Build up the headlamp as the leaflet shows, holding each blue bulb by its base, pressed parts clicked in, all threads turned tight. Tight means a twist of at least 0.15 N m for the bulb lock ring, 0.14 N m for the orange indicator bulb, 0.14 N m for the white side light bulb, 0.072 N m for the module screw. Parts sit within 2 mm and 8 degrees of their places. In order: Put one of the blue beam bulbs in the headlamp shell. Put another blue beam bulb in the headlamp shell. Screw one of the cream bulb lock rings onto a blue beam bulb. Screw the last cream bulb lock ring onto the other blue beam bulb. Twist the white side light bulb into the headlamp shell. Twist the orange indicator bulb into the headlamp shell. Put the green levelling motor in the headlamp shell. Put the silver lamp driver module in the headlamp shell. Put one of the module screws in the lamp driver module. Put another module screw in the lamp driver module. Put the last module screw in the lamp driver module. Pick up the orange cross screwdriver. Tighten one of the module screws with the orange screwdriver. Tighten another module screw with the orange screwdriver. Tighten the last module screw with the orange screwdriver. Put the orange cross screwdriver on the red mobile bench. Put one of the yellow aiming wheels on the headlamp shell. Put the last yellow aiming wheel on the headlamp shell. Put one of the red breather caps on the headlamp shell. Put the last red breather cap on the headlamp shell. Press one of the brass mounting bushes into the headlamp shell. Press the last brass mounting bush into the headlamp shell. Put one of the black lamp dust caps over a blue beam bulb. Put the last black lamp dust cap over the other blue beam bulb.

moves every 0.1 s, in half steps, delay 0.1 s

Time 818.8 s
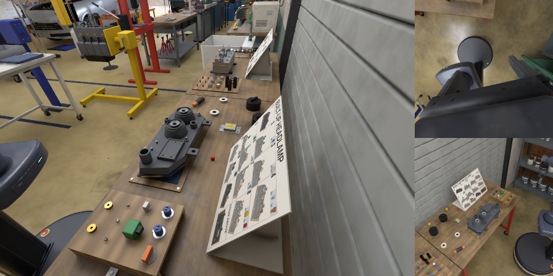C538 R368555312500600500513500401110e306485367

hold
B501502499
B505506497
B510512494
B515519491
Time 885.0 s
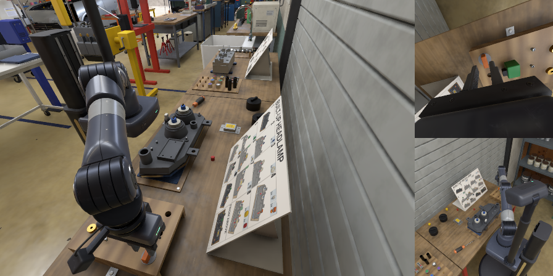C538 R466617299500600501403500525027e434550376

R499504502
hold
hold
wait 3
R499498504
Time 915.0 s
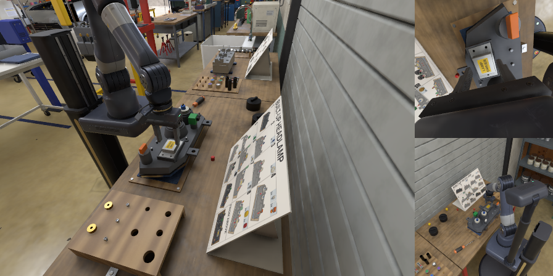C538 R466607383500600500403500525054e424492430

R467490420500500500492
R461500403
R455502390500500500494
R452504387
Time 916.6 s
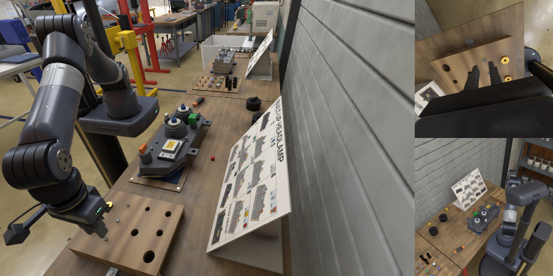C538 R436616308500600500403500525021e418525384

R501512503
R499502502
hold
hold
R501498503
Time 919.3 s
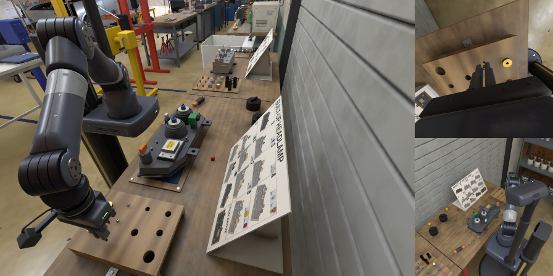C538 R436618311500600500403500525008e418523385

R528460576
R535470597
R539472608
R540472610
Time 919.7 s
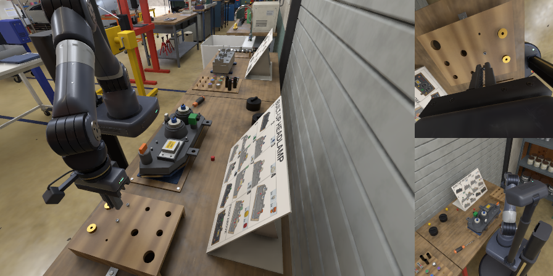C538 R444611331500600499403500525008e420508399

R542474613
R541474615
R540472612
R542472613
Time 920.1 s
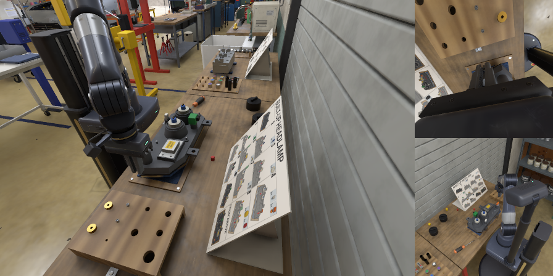C538 R453605355500600499403500525008e421497416

R538476605
R532484592
R526504566
R517524543
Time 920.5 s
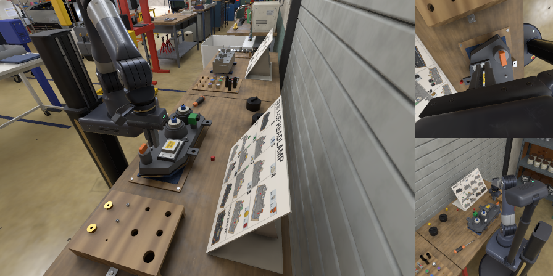C538 R460602375500600499403500525008e421491429

R509536521
R502538507
R499526502
R500512500
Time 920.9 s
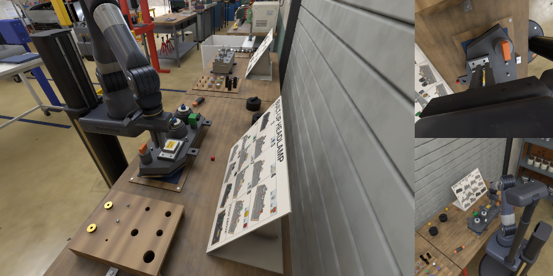C538 R461610378500600500403500525008e424493427

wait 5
R498500499
hold
R498500499
hold
R500500500
R500500500
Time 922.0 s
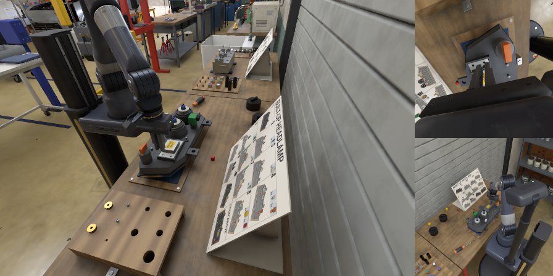C538 R461610378500600500403500525008e424493426

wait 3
R499512502
R499526502
R499526502
R500520500
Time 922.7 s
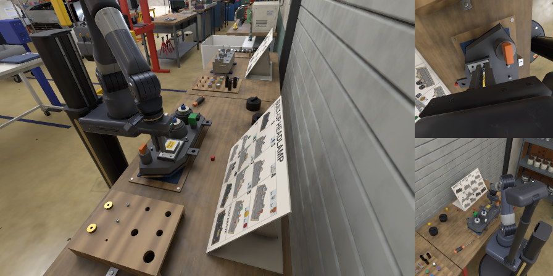C538 R461614378500600500403500525008e426495424

R499516502
R497514501
R498508499
R500504500
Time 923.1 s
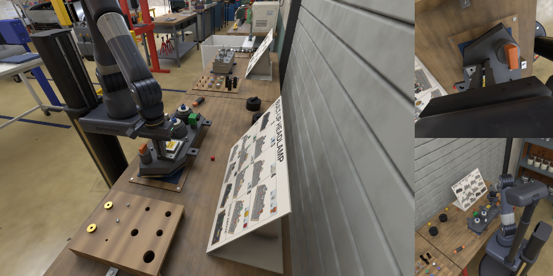C538 R461618378501600500403501525008e427496422

hold
hold
R500498500500500500510
R500500500500500500506
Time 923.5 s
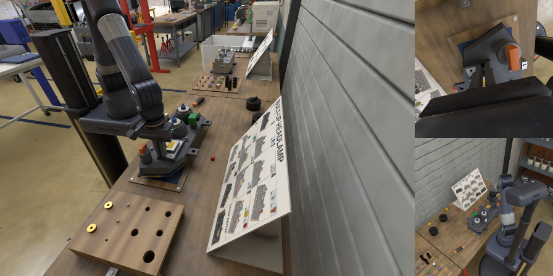C538 R461618378500600500403500525009e427496422

hold
hold
hold
hold
R498476499
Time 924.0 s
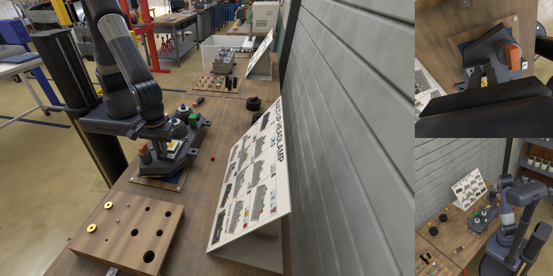C538 R461618378500600500403500525014e427496422

R496452494
R489450479
R484460464
R481472450
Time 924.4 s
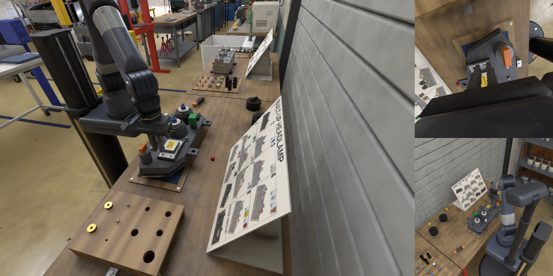C538 R459608373500600500403500525014e423493425

R477482439500500500503
R467488420
R461492403499500502505
R458496393
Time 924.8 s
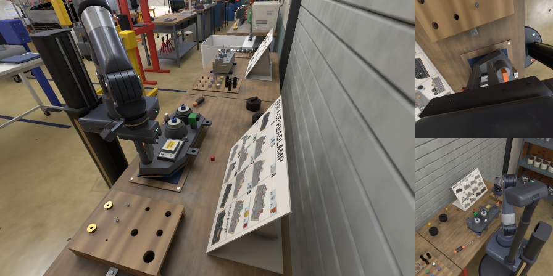C538 R452605356500600500403500525019e421497416

R458498389
R458502393
R461508403
R467510420
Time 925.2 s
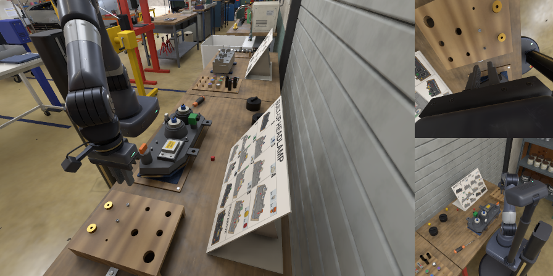C538 R444606333500600500403500525019e420506402

R475514437498500499503
R482526454
R485540466
R491544479
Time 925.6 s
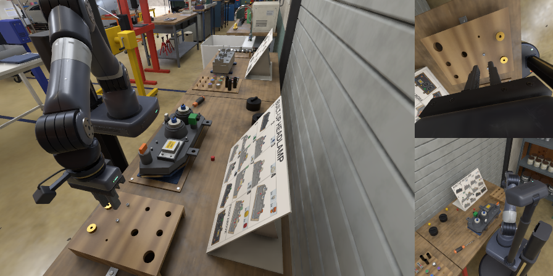C538 R439612321500600500403500525022e419514393

R498540495
R499524502
R501510503
R501502503
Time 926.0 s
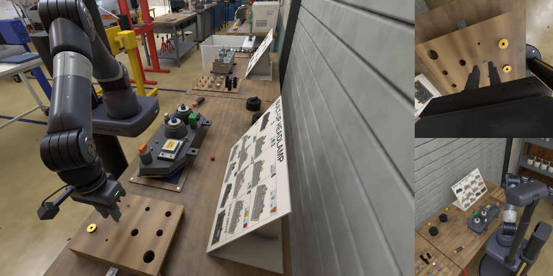C538 R439618320500600500403500525022e419516390

hold
hold
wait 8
R499514504
R499532504502502501500
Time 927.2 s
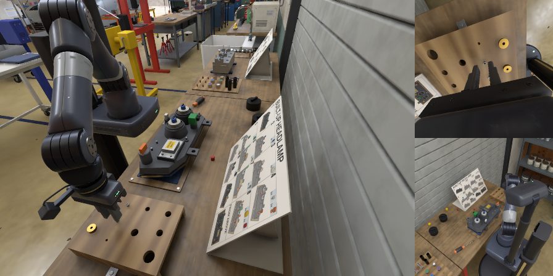C538 R439618320500600500403500525022e419517390

R499536502
R499530502500500500478
R499516504
hold
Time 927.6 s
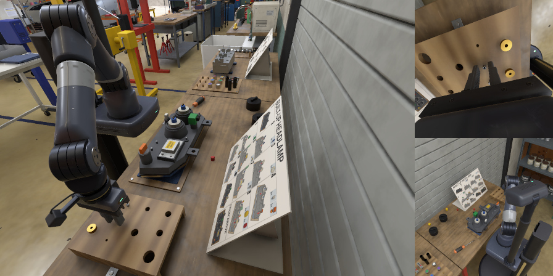C538 R439626321500600501403500525013e420520388

hold
hold
hold
R501474503
R505450509
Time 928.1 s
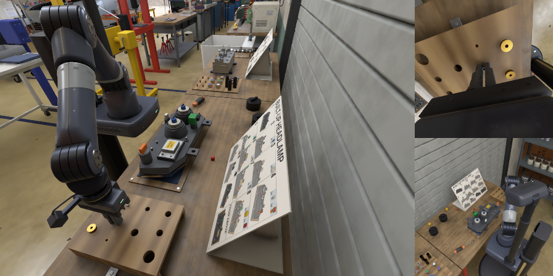C538 R439625321500600501403500525008e420519388

R513442527
R525450546
R540458574
R551466595
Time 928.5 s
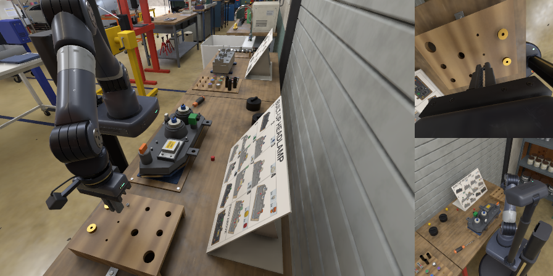C538 R443614328500600500403500525008e421509398

R555466606
R558466609
R557468606
R557470606
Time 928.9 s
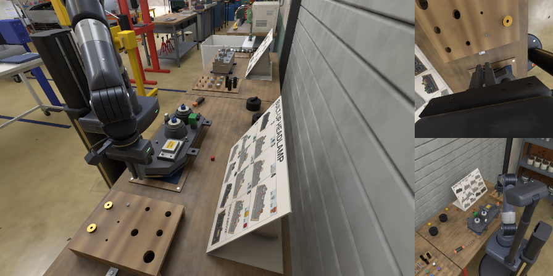C538 R455607351500600500403500525008e424499414

R554472598
R548478590
R535500565
R524522544
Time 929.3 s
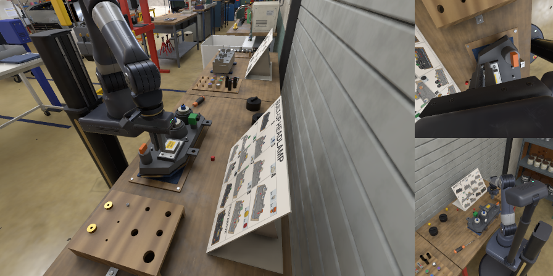C538 R466602372500600500403500525008e425494426

R513536522
R503538508
R499528502
R500512500
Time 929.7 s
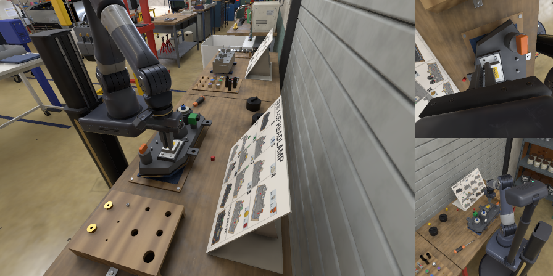C538 R468609376500600501403499525008e428495424

R498504499
hold
hold
hold
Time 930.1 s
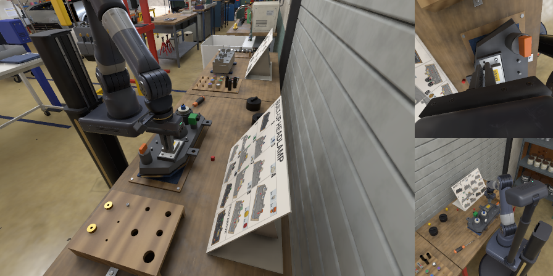C538 R468610376500600500403500525008e428496424

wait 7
R500514500
R500526500
R500526500498500499500
R497518501
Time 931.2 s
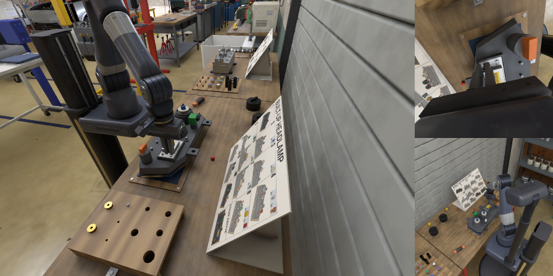C538 R469615376500600500403500525008e430497422

R497516501
R498514499
R500508500
hold
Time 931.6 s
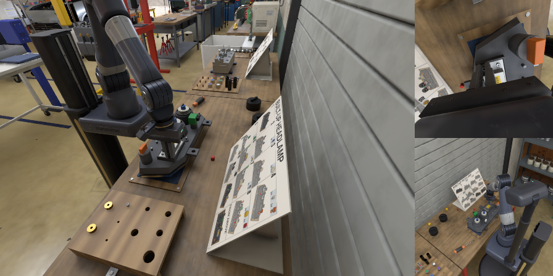C538 R468618376500600500403500525008e431498420

hold
R500500500500500500510
R500500500500500500506
hold
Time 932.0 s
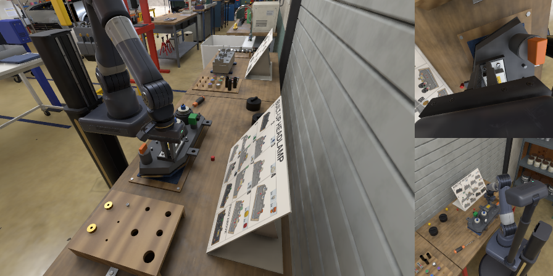C538 R469618376500600500403500525018e431498420

hold
hold
hold
R496474499
R494452493
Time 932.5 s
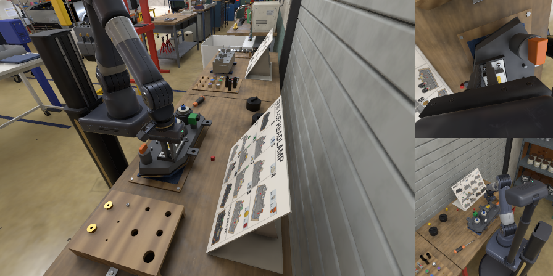C538 R468616376500600500403500525014e430497421

R485452479
R473466459500500500503
R457480434
R444492413
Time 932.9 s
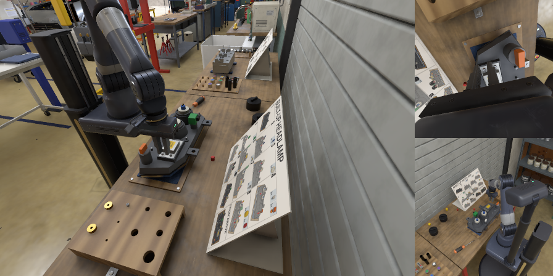C538 R463608366500600500403500525017e426496420

R436498400
R434498395500500500504
R437500404
R443504411
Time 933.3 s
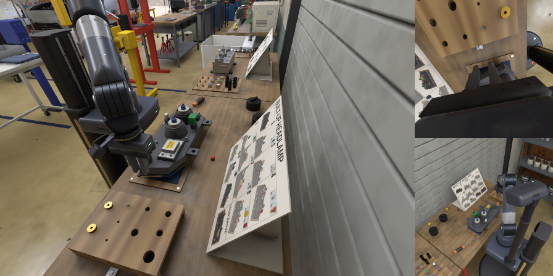C538 R449608345501600500403501525021e421502408

R455518433
R473532459
R487540480
R496540494
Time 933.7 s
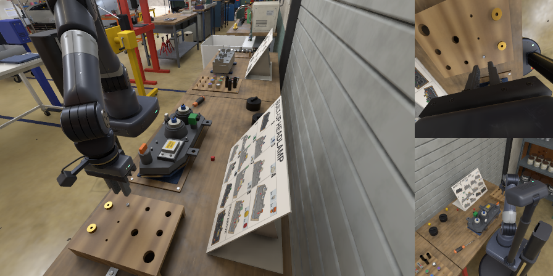C538 R442614334500600500403500525021e420508399

R499528502
R499512502
hold
R499500502
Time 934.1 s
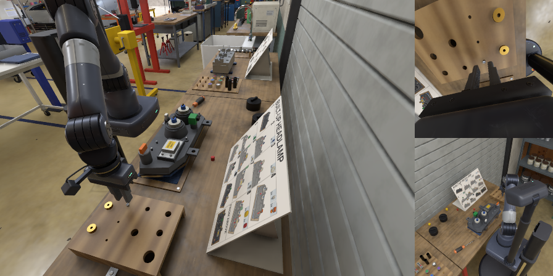C538 R442618334500600500403500525021e420509398

hold
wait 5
R499516502
R501532503
R501536503499498502500
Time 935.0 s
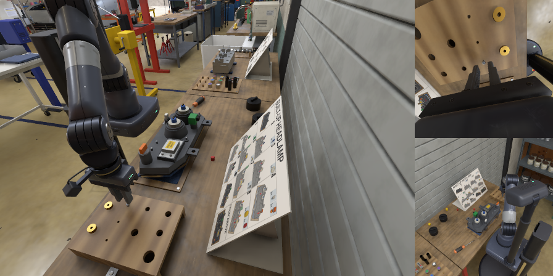C538 R442622334500600500403500525021e421511396

R499530502499498502479
R499518502
hold
hold
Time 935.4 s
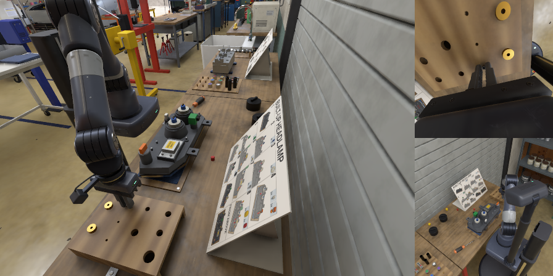C538 R442626334499600500403499524008e422513395

hold
hold
R501476503
R502452507
R508444523
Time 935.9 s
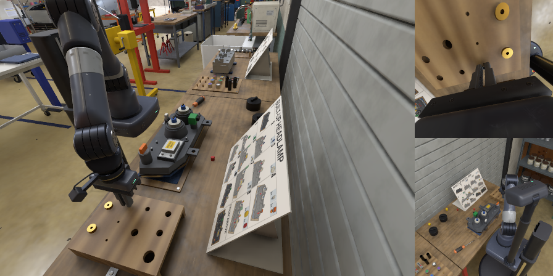C538 R442621334500600500403500524008e421510397

R518452541
R529462567
R538470588
R544472601
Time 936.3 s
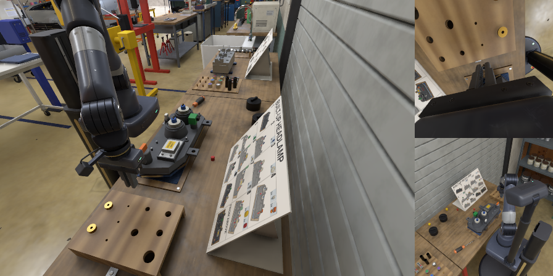C538 R449612348499600499403500524008e422501409

R545472604
R546472606
R546472606
R547472609
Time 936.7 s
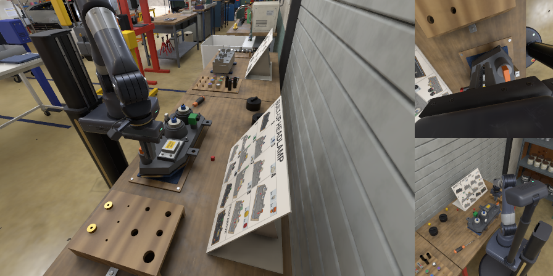C538 R459606371499600499403500524008e423493425

R546474606
R541478593
R536486579
R526504560
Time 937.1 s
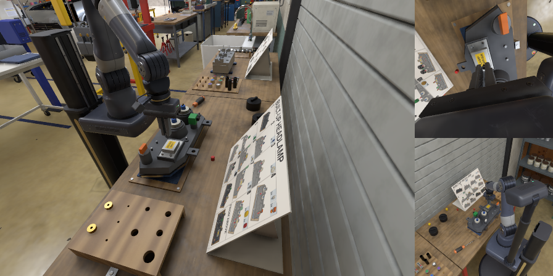C538 R468602392499600499403500524008e422489437

R516524536
R509536516501502498500
R502538505
R499526502
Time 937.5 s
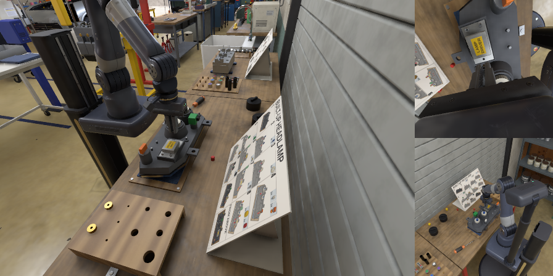C538 R470609397500600499403500525008e425490436

R500512500
hold
R498500499
hold
hold
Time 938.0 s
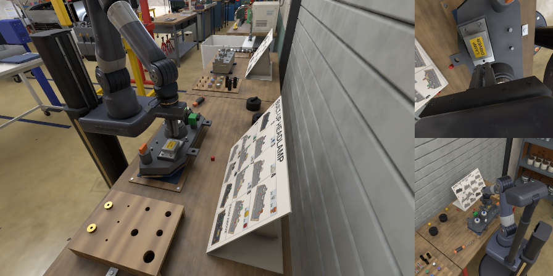C538 R470610397500600499403500525008e426491435

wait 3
R500514500
R500526500502500501500
R500526500
R500520500
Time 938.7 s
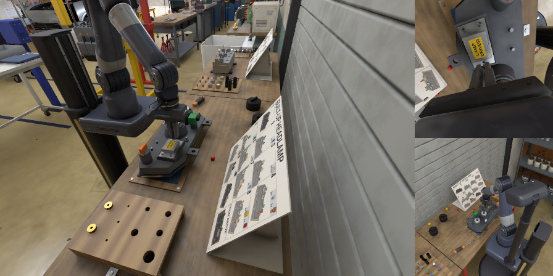C538 R470614397499600500403499525008e429492433

R497518501
R498514499
R498508499
hold
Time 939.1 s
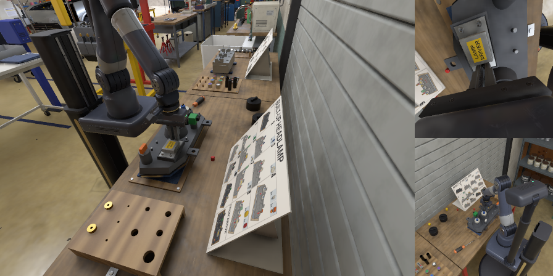C538 R470618397500600500403499525008e430493431

hold
R499500502500500500510
R500500500500500500506
hold
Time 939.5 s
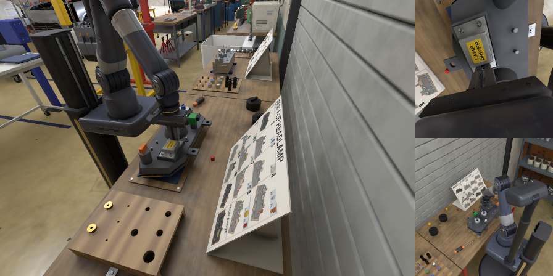C538 R470618397499600500403499525017e431493431

hold
hold
hold
R501474503500498500500
R503450508498492499500
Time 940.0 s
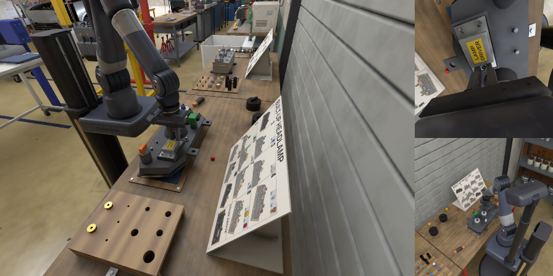C538 R470617397499600500403499525014e429493432

R512444520495480502503
R524450533493468506505
R531462542493458508500
R533474552491450512504
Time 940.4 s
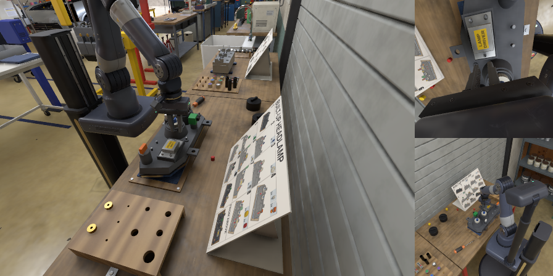C538 R474606402497600496400498507019e425489441

R539478571490436515500
R545478588488424519504
R539484597490420524500
R532492605492420527505
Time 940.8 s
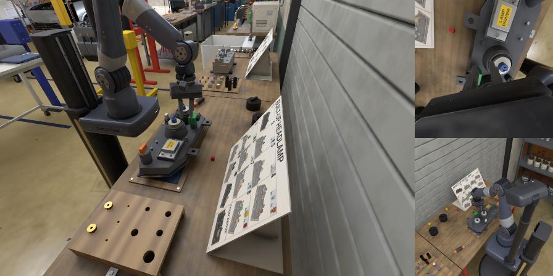C538 R483601419489598484411483457027e429489450

R524500608495420530500
R516506612496422533504
R510514616499424536500
R505518618501428537503
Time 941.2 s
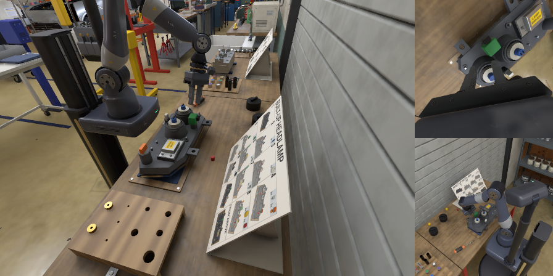C538 R488601443481593469458464417036e437492460

R500522614502432537500
R498524615504434540504
R496526614505436543500
R495526616507436543504
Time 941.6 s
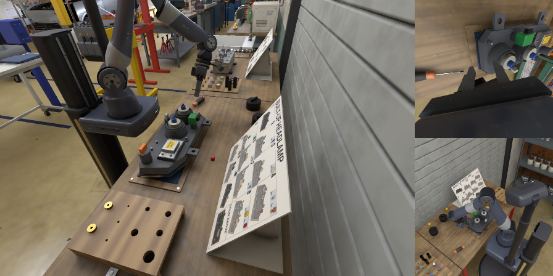C538 R488606469473586457516460410043e447499475

R496526614508438546500
R497524613508442546504
R497524606508446546500
R497526600508450544500
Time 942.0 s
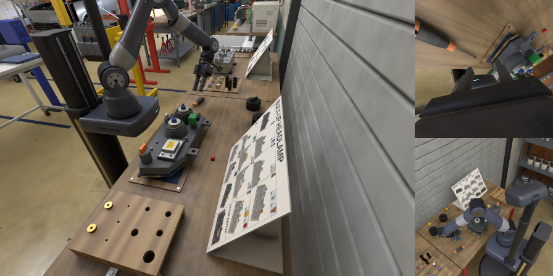C538 R488611494467578447566479428051e455511493

R499536575508464535500
R498546549506478524500
R498548521504488512500
R499540504
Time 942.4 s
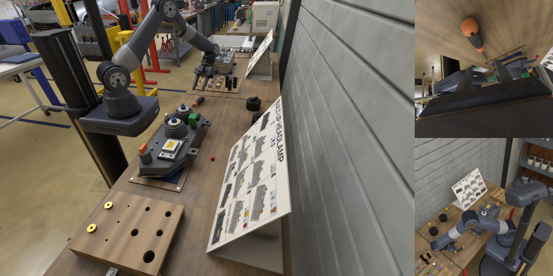C538 R487620509463572441584499446051e460523504

R498526499
R498514499
hold
hold
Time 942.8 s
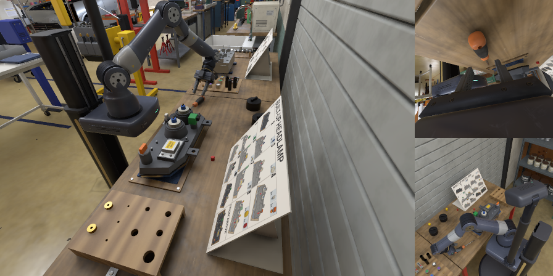C538 R487625510463572441585500447051e461526505

hold
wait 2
R500498496
hold
hold
